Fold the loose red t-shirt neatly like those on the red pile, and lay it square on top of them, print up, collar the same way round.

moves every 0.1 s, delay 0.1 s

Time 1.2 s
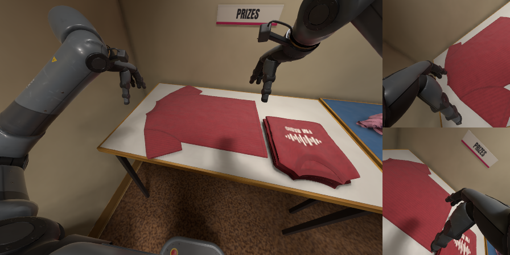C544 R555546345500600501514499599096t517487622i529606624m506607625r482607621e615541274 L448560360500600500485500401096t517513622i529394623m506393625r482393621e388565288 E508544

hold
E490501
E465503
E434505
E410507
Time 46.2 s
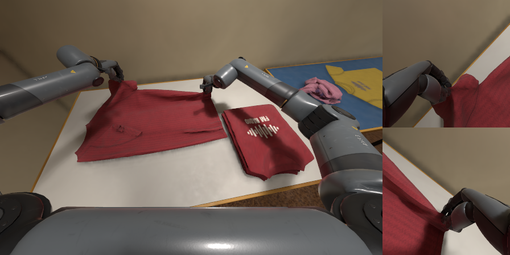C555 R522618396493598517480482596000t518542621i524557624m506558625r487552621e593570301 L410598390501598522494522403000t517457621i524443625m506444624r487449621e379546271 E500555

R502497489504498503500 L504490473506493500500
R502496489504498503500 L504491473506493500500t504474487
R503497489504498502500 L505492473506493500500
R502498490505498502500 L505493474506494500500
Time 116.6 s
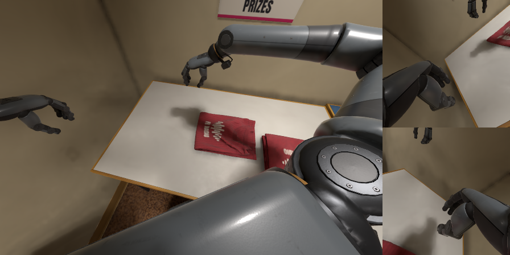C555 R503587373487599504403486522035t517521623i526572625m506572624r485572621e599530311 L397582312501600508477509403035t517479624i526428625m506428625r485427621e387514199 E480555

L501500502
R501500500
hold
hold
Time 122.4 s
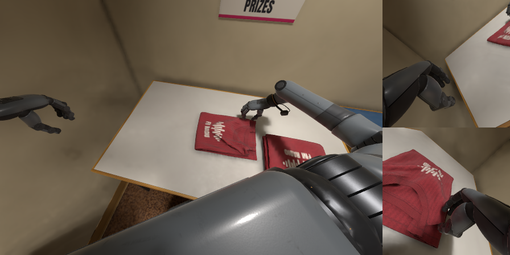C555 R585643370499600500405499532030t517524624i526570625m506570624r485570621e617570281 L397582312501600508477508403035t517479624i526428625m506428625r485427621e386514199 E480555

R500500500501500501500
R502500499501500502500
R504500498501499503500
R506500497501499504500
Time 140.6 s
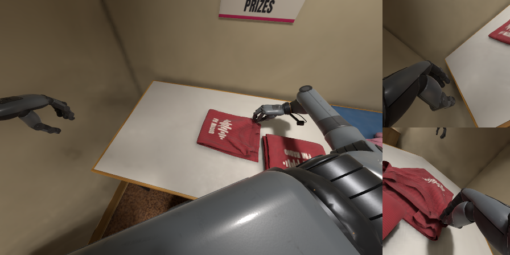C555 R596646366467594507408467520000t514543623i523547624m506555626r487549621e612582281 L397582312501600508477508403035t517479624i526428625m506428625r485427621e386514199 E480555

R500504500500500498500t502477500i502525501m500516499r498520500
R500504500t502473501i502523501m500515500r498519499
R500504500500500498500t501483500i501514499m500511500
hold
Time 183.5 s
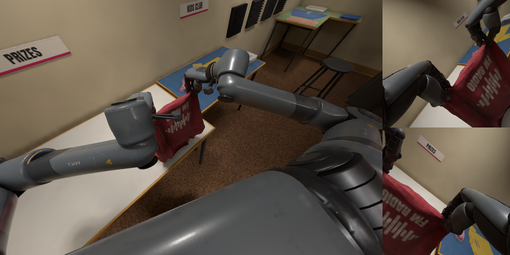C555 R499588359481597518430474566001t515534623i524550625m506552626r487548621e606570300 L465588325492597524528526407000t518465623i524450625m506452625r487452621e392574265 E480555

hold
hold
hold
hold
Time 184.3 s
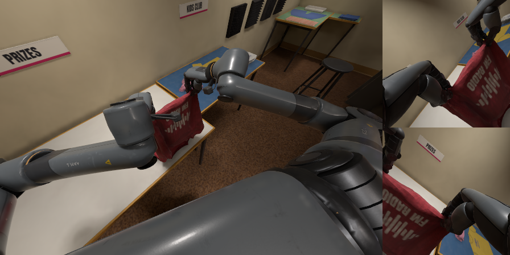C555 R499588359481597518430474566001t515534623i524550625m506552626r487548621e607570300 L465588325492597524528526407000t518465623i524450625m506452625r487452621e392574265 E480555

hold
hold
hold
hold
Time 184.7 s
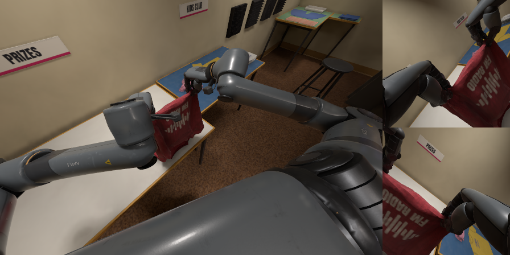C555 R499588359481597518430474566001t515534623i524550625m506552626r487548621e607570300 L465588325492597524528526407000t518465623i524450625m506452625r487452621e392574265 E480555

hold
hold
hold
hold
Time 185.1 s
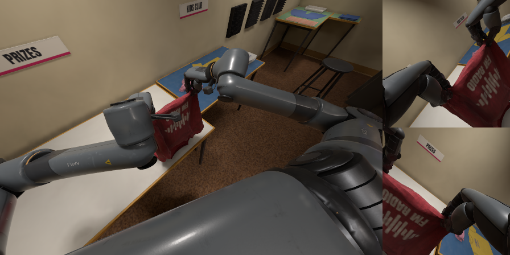C555 R499588359481597518430474566001t515534623i524550625m506552626r487548621e607570300 L465588325492597524528526407000t518465623i524450625m506452625r487452621e392574265 E480555

hold
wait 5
R502501498 L502501498
R504502496 L504502496
R506503494499499499500 L507503493499499500500e508509504
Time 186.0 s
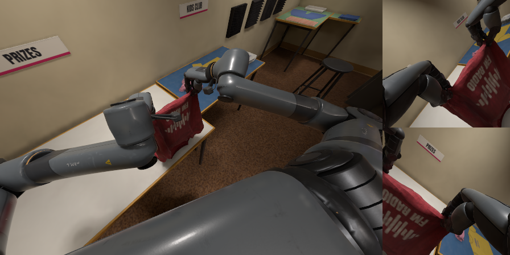C555 R500588359481597518430474566001t515534623i524550625m506552626r487548621e608570299 L465588325492597524528525407000t518465623i524450625m506452625r487452621e393574265 E480555

R509506492 L510504491e511513505
R511508490 L512507490499499500500e511513505
R512510489499500499500 L513510490
R510511490499499499500 L511511490499500499500
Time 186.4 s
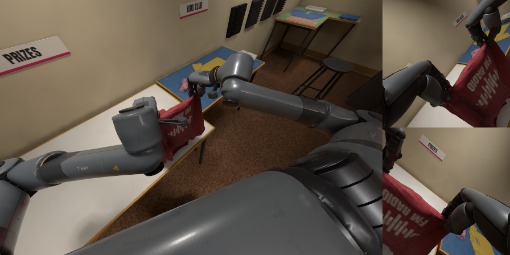C555 R504591355482597517429475566001t515534623i524550625m506552626r487548621e611568293 L470591321492597523529524407000t518465623i524450625m506452625r487452621e398580268 E480555

R506510492e497529486 L509510492499499499500
R506512494499500499500e481565482 L507512493
R506516495t506533485e475567478 L506515495499500500500
R505520495499500498500e482543480 L505518495
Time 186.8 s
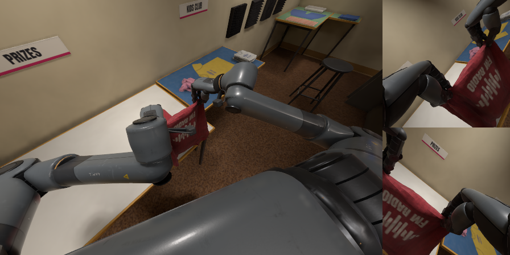C555 R507596352482597515428477566001t515534623i524550625m506552626r487548621e606589285 L474596318493597522530523408000t518465623i524450625m506452625r487452621e400582268 E480555

R504522495e493520484 L505521495498500500500
R503522496e500508486 L504523496
R503520498499500499500 L502521498
R500516500 L500517500
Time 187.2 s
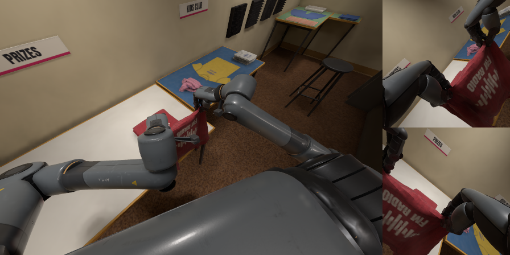C555 R509605350484598515428478566001t515534623i524550625m506552626r487548621e604594280 L476604316493598520530521407000t518465623i524450625m506452625r487452621e400585267 E480555

R496512503 L496513503
R492509507 L492510507
R488507512 L488508510
R485507514 L485506514
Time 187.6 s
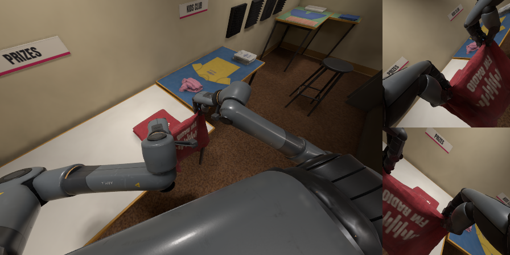C555 R507611352485598513427480566001t515534623i524550625m506552626r487548621e602596282 L474611318493598520530521407000t518465623i524450625m506452625r487452621e397585263 E480555

R482506516 L483506517
R481505518 L481505518
R481505519 L480505519e487490491
R481506518 L480505519e488489493
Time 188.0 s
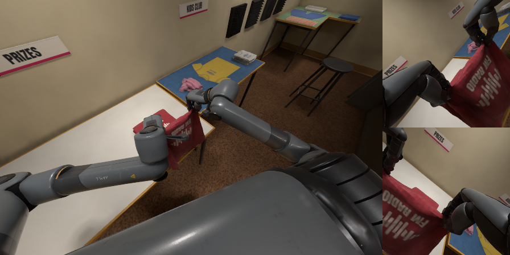C555 R500614359485598513427480566001t515534623i524550625m506552626r487548621e596598288 L467614324493598520530521407000t518465623i524450625m506452625r487452621e394584260 E480555

R482506517 L481506517
R484507516 L483507516
R485508515 L485508515
R486509514 L486509513
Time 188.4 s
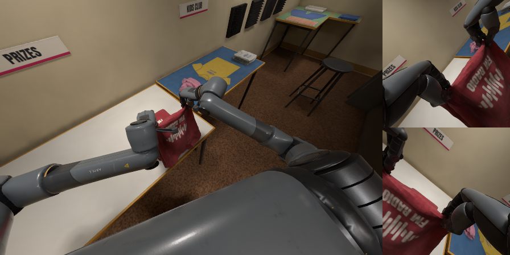C555 R492617366485598513427480566001t515534623i524550625m506552626r487548621e588600295 L459617332493598520530521407000t518465623i524450625m506452625r487452621e390580257 E480555

R486509513 L486509513
R487509513 L485509513
R486510513 L485510513
R486511513 L486511513e496496497
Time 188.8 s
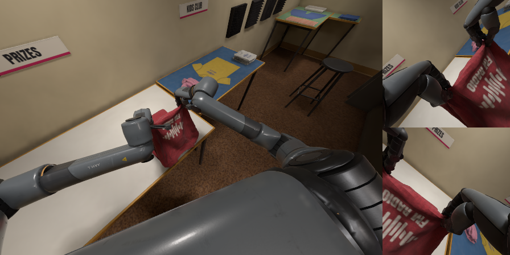C555 R485621373485598513428480566001t515534623i524550625m506552626r487548621e580601300 L452621339493598520530521407000t518465623i524450625m506452625r487452621e388580254 E480555

R487511513501500500500 L487511513
R487511513 L487511513
R488512512 L487511513
R488511512 L487511512
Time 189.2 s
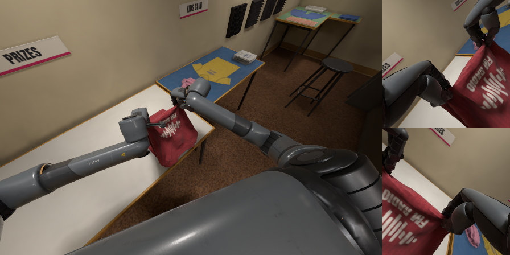C555 R480626378485598514427480566001t515534623i524550625m506552626r487548621e575602303 L447626344493598520530521407000t518465623i524450625m506452625r487452621e387579254 E480555

R489511511 L488511511
R489509510 L489510510
R491509508 L490509508
R493507506 L493507506
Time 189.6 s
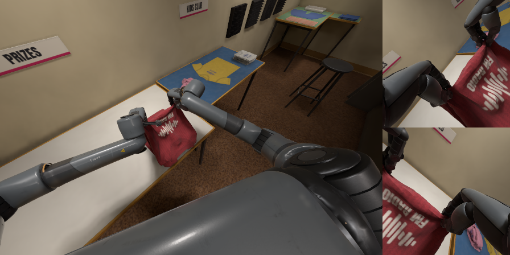C555 R475631383485598514427480566001t515534623i524550625m506552626r487548621e569602305 L441631349493598520530521407000t518465623i524450625m506452625r487452621e388580254 E480555

R496505505 L495505504
R498502503 L497502503
L499501501
hold
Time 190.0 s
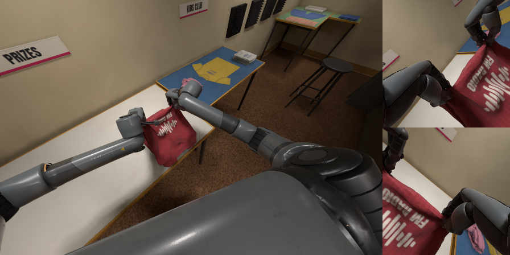C555 R473633386485598514427480566001t515534623i524550625m506552626r487548621e566602307 L439633351493598520530521407000t518465623i524450625m506452625r487452621e388580254 E480555

hold
R500500500
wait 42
R500499500 L500499500
hold
Re500503501 Le498498501
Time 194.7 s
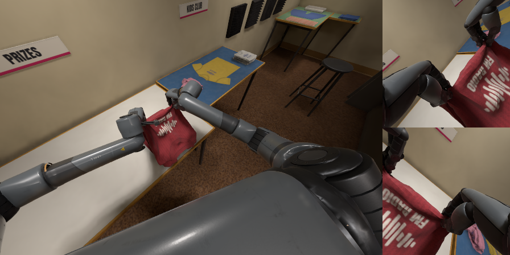C555 R472633386485598514427479566001t515534623i524550625m506552626r487548621e566602307 L439633351493598520530521407000t518465623i524450625m506452625r487452621e388580254 E480555

R500499500e501506502 L500499499e497500501
Re501507503 Le497504500
Re501508503 Le498506500
Re501509503 Le497507501
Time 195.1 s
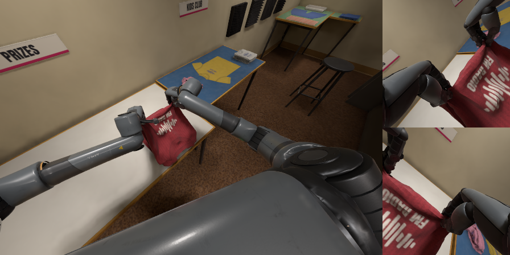C555 R472629386485598514427479566001t515534623i524550625m506552626r487548621e566601308 L439629351493598520530521407000t518465623i524450625m506452625r487452621e387578254 E480555

Re501511504 Le497508501
Re501512505 Le497509501
Re501512505 Le497509501
Re501513505 L500499500499501500500e497510501
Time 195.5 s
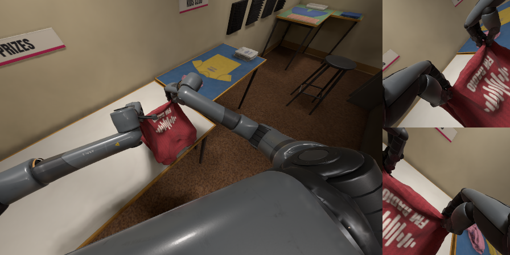C555 R472622386485598514427479566001t515534623i524550625m506552626r487548621e567599309 L439622351493598520530521407000t518465623i524450625m506452625r487452621e386575255 E480555

Re500514506 Le497511501
Re500514506 L500499499500500500500e497511501
Re500513506 Le497510501
Re500513506 Le497510502
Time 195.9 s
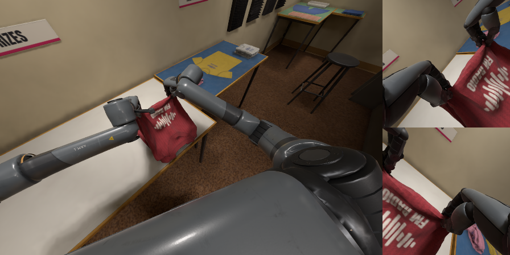C555 R472614386485598514427479566001t515534623i524550625m506552626r487548621e567597312 L439614351493598520530521407000t518465623i524450625m506452625r487452621e384571255 E480555

Re499514506 Le498511502
Re499513506 Le498512502
Re499513506 L500499499e498511502
Re499513506 Le498511502
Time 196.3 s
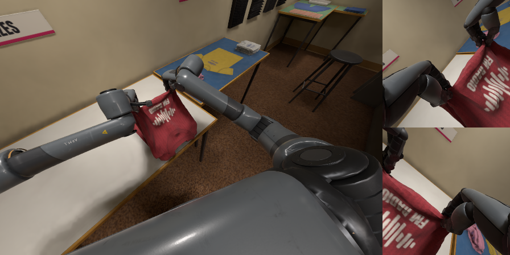C555 R472605386485598514428479566001t515534623i524550625m506552626r487548621e566594314 L439605351493598520530521407000t518465623i524450625m506452625r487452621e384567256 E480555

Re498513507 Le498511502
Re498513507 Le499511502
Re498513507 L500500500e499511502
Re498511506 Le499510502
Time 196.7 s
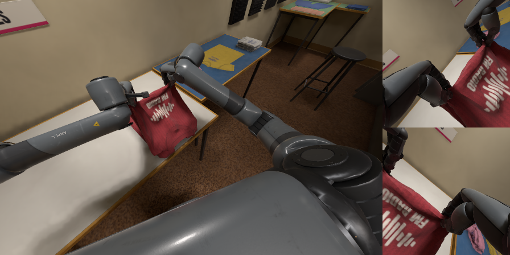C555 R472597385485598514427479566001t515534623i524550625m506552626r487548621e566590317 L439597351493598520530521407000t518465623i524450625m506452625r487452621e383563257 E480555

Re498509505 Le499508502
R500500500e499506503 L500499499e499506501
Re499505502 L500500499e500505500
Le500503501
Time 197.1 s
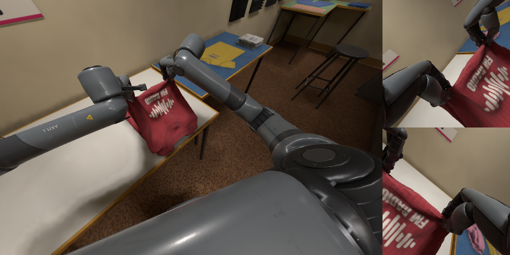C555 R472591386485598514427479566001t515534623i524550625m506552626r487548621e565589319 L439591351493598520530521407000t518465623i524450625m506452625r487452621e383561258 E480555

hold
hold
hold
R501501500
hold
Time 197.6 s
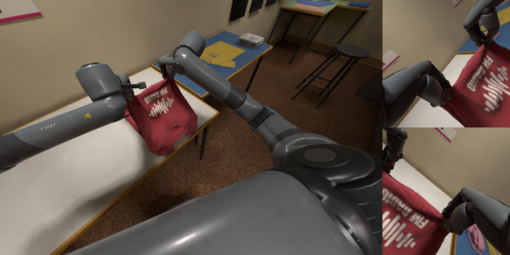C555 R472590386485598514427479566001t515534623i524550625m506552626r487548621e565588319 L439590351493598520530521407000t518465623i524450625m506452625r487452621e383560258 E480555

hold
hold
R499501501 L499502501
R498503503 L498503503
R496505506 L496505505500501500500
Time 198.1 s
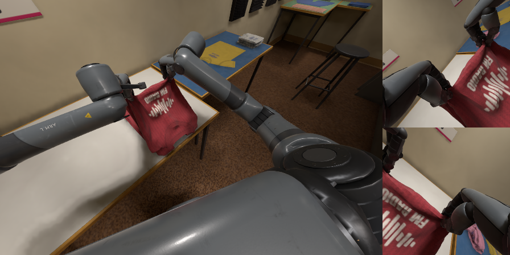C555 R472590386485598514427479566001t515534623i524550625m506552626r487548621e564588319 L439590352493598520530521407000t518465623i524450625m506452625r487452621e383560258 E480555

R495507508500501500500 L494507507
R493510510 L492510510
R492512512 L492511512
R491513513 L491513513500501500500
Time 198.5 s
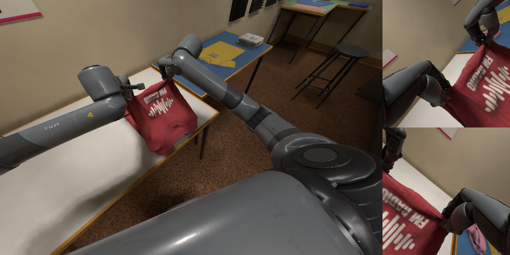C555 R470593389485598514428479566001t515534623i524550625m506552626r487548621e562588320 L436593355493598520529521407000t518465623i524450625m506452625r487452621e383561258 E480555

R490513513500501500500 L490514514
R490514513 L489515513
R489515513 L489515513
R489515513 L488515513500501500500
